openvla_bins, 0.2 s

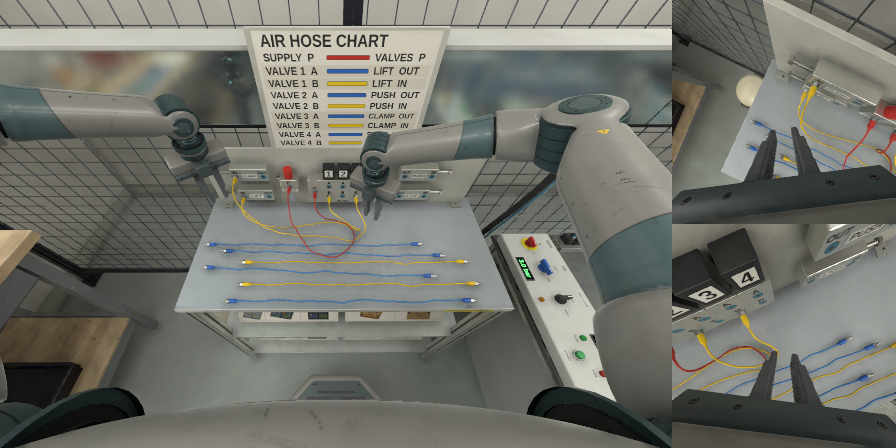R 115 -34 802, 7 52 85, 85 42 -32, 24. L -345 -84 735, -7 52 85, 83 -45 34, 27. Base. Head 0 53. Camera 736, 0 -60 -80

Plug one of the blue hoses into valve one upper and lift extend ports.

146 135 127 129 144 149 54 119 141 134 128 112 107 56 128 128 128 128 128
